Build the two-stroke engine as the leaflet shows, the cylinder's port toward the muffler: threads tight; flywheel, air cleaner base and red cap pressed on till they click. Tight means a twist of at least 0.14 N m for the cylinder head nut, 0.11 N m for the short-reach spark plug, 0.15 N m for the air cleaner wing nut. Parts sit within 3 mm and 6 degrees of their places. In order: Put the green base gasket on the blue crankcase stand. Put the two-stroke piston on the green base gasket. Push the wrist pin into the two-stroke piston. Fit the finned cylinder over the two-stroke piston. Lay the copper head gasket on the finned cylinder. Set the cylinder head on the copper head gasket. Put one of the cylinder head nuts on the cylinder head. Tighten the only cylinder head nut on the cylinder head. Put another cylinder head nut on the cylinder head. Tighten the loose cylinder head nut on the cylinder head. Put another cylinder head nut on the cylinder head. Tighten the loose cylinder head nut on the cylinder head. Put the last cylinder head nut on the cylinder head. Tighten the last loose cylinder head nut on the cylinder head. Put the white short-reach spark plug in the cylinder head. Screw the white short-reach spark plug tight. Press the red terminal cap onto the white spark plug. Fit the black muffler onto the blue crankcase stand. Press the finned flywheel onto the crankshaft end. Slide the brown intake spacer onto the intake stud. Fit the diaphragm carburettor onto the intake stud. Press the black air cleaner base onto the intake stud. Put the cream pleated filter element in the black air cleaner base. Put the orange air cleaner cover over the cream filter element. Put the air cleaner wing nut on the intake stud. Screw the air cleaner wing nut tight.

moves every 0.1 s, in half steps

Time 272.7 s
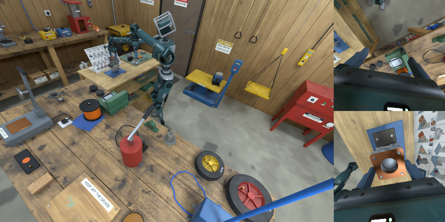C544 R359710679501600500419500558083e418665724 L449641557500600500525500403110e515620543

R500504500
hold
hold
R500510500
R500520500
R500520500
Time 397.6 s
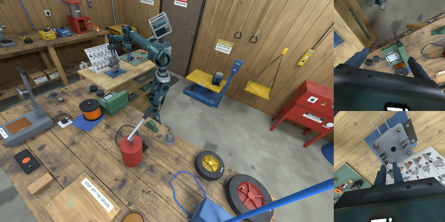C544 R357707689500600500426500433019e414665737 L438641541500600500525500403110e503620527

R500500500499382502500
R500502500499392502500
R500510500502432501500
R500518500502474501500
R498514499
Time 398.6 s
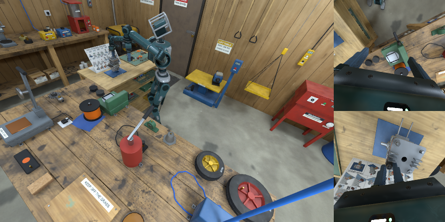C544 R357710689499600500491500400016e414666738 L438641541500600500525500403110e503620527

hold
hold
R500500500498508499500
R498500499498548499500
R498500499499592497500
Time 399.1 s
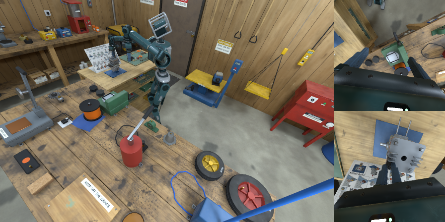C544 R357710689499600500476500403012e414666738 L438641541500600500525500403110e503620527

R498500499500612500500
R497500501500616500500
R499500502500618500500
R499500502500618500500
R499500502500618500500
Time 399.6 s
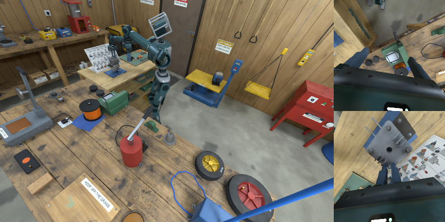C544 R357710689500600500403500474012e414667737 L438641541500600500525500403110e503620527

R499500502500618500500
R499500502500618500500
R499500502500616500500
R500500500500616500500
R500500500500618500500
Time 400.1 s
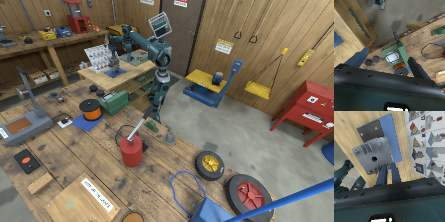C544 R357710689500600500432500573012e414669737 L438641541500600500525500403110e503620527

R500500500500618500500
R500500500500618500500
R500500500500616500500
R500500500500616500500
R500500500500618500500
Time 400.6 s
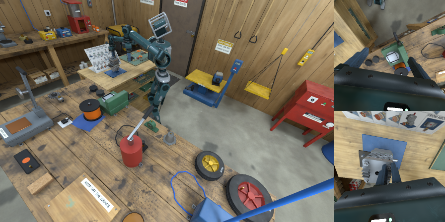C544 R357710689500600500533500594012e414670736 L438641541500600500525500403110e503620527

R500500500500618500500
R500500500500616500500
R500500500500616500500
R500500500500618500500
R500500500498618499500
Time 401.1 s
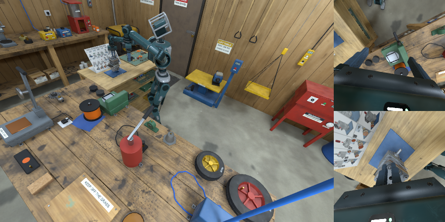C544 R357710689500600501599500514012e414672735 L438641541500600500525500403110e503620527

R500500500499618502500
R500500500500608500500
R498500499500570500500
hold
hold
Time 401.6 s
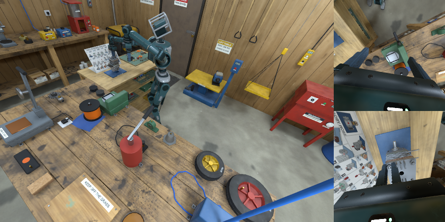C544 R357710689500600500582500443012e414674735 L438641541500600500525500403110e503620527

hold
R498500499500500500510
R498500499500500500504
R500494500
R502484501
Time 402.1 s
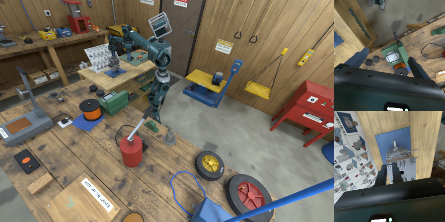C544 R357709689500600500582500443016e414674734 L438641541500600500525500403110e503620527

R500480500500474500500
R500488500500428500500
R500498500500394500503
R500502500500384500500
R500500500500382500500
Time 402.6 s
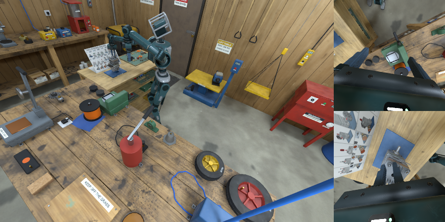C544 R357707689500600500598500517019e413671735 L438641541500600500525500403110e503620527

R499500502500382500500
R499500502500382500500
R500500500500382500500
R501500498499382502500
R501500498499384502500
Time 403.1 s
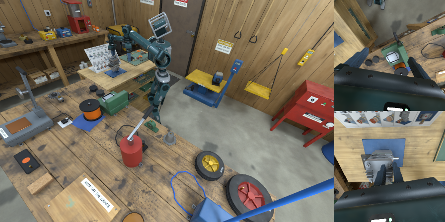C544 R357707689500600500530500595019e413669736 L438641541500600500525500403110e503620527

R500500500500384500500
R500500500502382501500
R500500500500382500500
R504500501501382498500
R508500502501382498500
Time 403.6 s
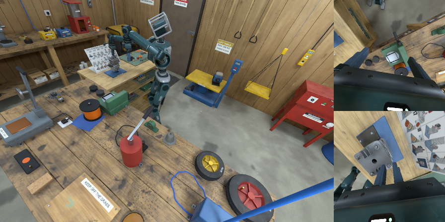C544 R356707689500600500430500571019e413667736 L437641541500600500525500403110e503620527

R506500502500382500500
R502500501500382500500
R500500500502382501500
R500500500502382501500
R500500500500382500500
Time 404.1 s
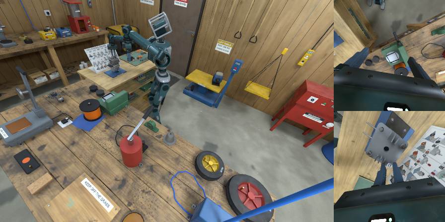C544 R357707689500600501405500470019e414666737 L438641541500600500525500403110e503620527

R500500500500382500500
R500500500500382500500
R500500500500382500500
R500500500500382500500
R500506500500408500500
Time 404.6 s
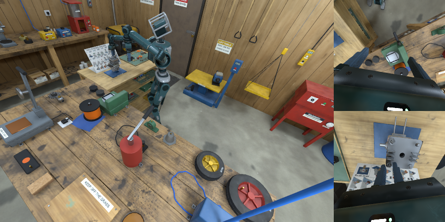C544 R357707689500600500481500402019e414665737 L438641541500600500525500403110e503620527

R500516500500454500500
R500520500
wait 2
R500500500
hold
R500500500500500500481
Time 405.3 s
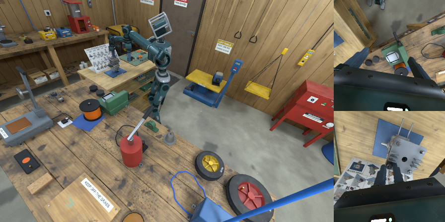C544 R357710689500600500492500400019e414666738 L438641541500600500525500403110e503620527

hold
R500500500
hold
R500500500500526500500
R500500500500574500500
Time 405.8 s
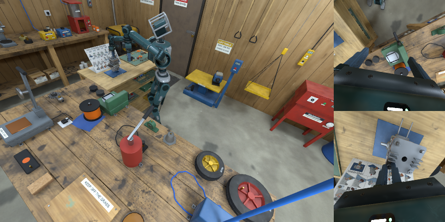C544 R357710689500600500485500401012e414666738 L438641541500600500525500403110e503620527

R500500500500606500500
R500500500500616500500
R500500500500618500500
R500500500498618499500
R500500500498618499500
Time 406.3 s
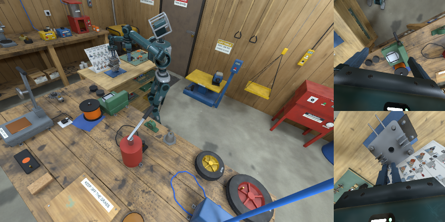C544 R357710689500600500407500463012e414667737 L438641541500600500525500403110e503620527

R500500500500616500500
R500500500500618500500
R500500500500618500500
R500500500500618500500
R500500500500618500500
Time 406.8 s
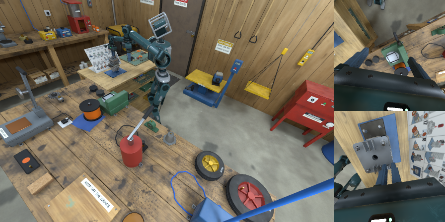C544 R357710689500600500424500566012e414669737 L438641541500600500525500403110e503620527

R500500500500618500500
R500500500500618500500
R500500500498618499500
R500500500498618499500
R498500499500618500500
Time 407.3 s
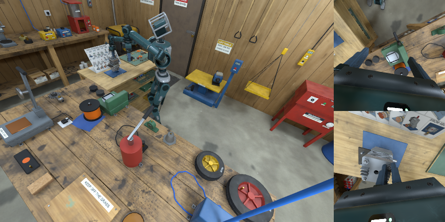C544 R357710689500600500524500597012e414670736 L438641541500600500525500403110e503620527

R498500499500616500500
R500500500500618500500
R500500500500618500500
R500500500500618500500
R500500500500618500500
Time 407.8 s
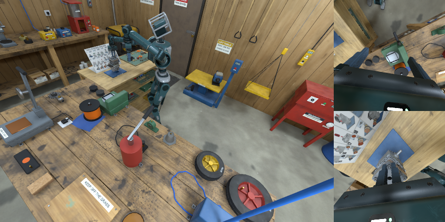C544 R357710689500600500597500524012e414673735 L438641541500600500525500403110e503620527

R500500500500618500500
R500500500500618500500
R500500500500592500500
R500500500500544500500
R500500500500512500500
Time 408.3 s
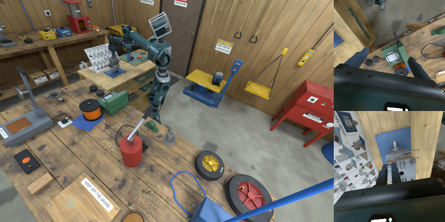C544 R357710689500600500582500443012e414674735 L438641541500600500525500403110e503620527

hold
hold
R500500500500498500510
R500500500500500500504
R500494500
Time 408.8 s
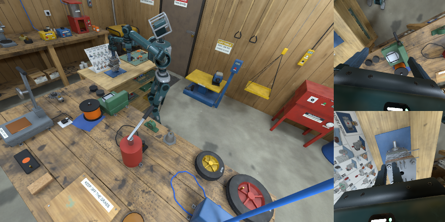C544 R357710689500600500582500442016e414674735 L438641541500600500525500403110e503620527

R500482500
R500478500500474500500
R500488500500428500500
R500498500500394500503e501482509
R502500501500382500500e500470513
